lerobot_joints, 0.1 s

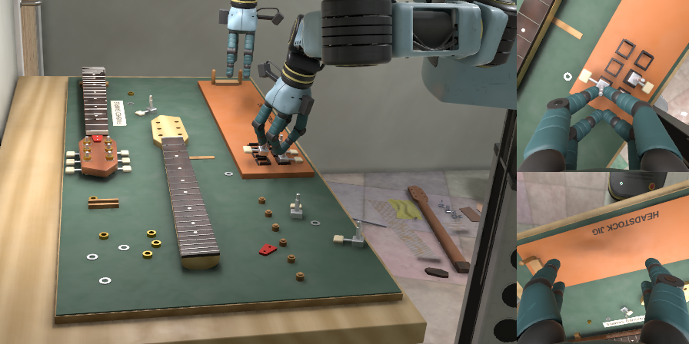R joints 82 49 -80 93 -95 94 128, 513 -234 125, 0 0 -100, -9 100 0, 112, tips 19 -66 131, 19 66 131, -19 66 131, -19 -66 131. L joints 99 49 -111 132 -109 66 -43, 392 109 76, 23 -14 -96, -63 -77 -4, 3, tips 19 7 132, 19 -12 132, -19 -6 130, -19 6 130. Torso joints 719. Base. Camera 288 1394 574, 9 -91 -40, -99 -13 7
{"right_j1.pos": 82.3, "right_j2.pos": 48.5, "right_j3.pos": -79.9, "right_j4.pos": 92.8, "right_j5.pos": -95.1, "right_j6.pos": 94.4, "right_j7.pos": 128.5, "right_grip.pos": 100, "right_thumb_x.pos": 18.6, "right_thumb_y.pos": -65.9, "right_thumb_z.pos": 131.1, "right_index_x.pos": 18.6, "right_index_y.pos": 65.7, "right_index_z.pos": 131.2, "right_middle_x.pos": -18.6, "right_middle_y.pos": 65.7, "right_middle_z.pos": 131.2, "right_ring_x.pos": -18.6, "right_ring_y.pos": -65.8, "right_ring_z.pos": 131.2, "left_j1.pos": 98.9, "left_j2.pos": 49.4, "left_j3.pos": -111.2, "left_j4.pos": 131.6, "left_j5.pos": -108.8, "left_j6.pos": 65.8, "left_j7.pos": -43.3, "left_grip.pos": 2, "left_thumb_x.pos": 18.6, "left_thumb_y.pos": 7.2, "left_thumb_z.pos": 131.8, "left_index_x.pos": 18.6, "left_index_y.pos": -11.8, "left_index_z.pos": 131.7, "left_middle_x.pos": -18.6, "left_middle_y.pos": -5.7, "left_middle_z.pos": 130.1, "left_ring_x.pos": -18.6, "left_ring_y.pos": 6.2, "left_ring_z.pos": 130.0, "t1.pos": 719.2, "forward.pos": 0.0, "left.pos": 0.0, "turn_left.pos": 0.0}

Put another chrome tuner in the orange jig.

{"right_j1.pos": 82.3, "right_j2.pos": 48.5, "right_j3.pos": -79.9, "right_j4.pos": 92.8, "right_j5.pos": -95.1, "right_j6.pos": 94.4, "right_j7.pos": 128.5, "right_grip.pos": 100, "right_thumb_x.pos": 18.6, "right_thumb_y.pos": -65.8, "right_thumb_z.pos": 131.2, "right_index_x.pos": 18.6, "right_index_y.pos": 65.7, "right_index_z.pos": 131.2, "right_middle_x.pos": -18.6, "right_middle_y.pos": 65.7, "right_middle_z.pos": 131.2, "right_ring_x.pos": -18.6, "right_ring_y.pos": -65.7, "right_ring_z.pos": 131.2, "left_j1.pos": 97.9, "left_j2.pos": 50.5, "left_j3.pos": -111.8, "left_j4.pos": 131.9, "left_j5.pos": -110.5, "left_j6.pos": 64.2, "left_j7.pos": -43.9, "left_grip.pos": 0, "left_thumb_x.pos": 18.6, "left_thumb_y.pos": -1.2, "left_thumb_z.pos": 128.2, "left_index_x.pos": 18.6, "left_index_y.pos": 0.5, "left_index_z.pos": 126.7, "left_middle_x.pos": -18.6, "left_middle_y.pos": 1.7, "left_middle_z.pos": 126.5, "left_ring_x.pos": -18.6, "left_ring_y.pos": -1.9, "left_ring_z.pos": 126.6, "t1.pos": 719.2, "forward.pos": 0.0, "left.pos": 0.1, "turn_left.pos": 0.0}
